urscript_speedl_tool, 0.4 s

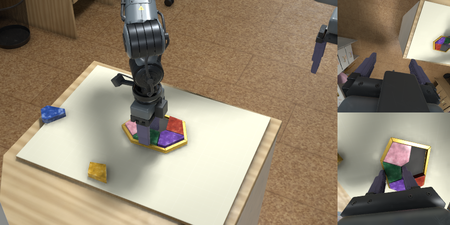R -48 916 877, 0 100 0, 39 0 92, 46. L 338 615 751, 0 100 0, -90 0 44, 94. Camera 955, 0 69 72, 100 0 0

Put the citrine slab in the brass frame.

speedl(in_tool([0.022, -0.051, -0.062, 0.00, 0.00, 0.02]), a=5) # right
rq_move(83) # right
speedl(in_tool([0.000, 0.000, 0.000, 0.00, 0.00, 0.00]), a=5) # left
rq_move(0) # left
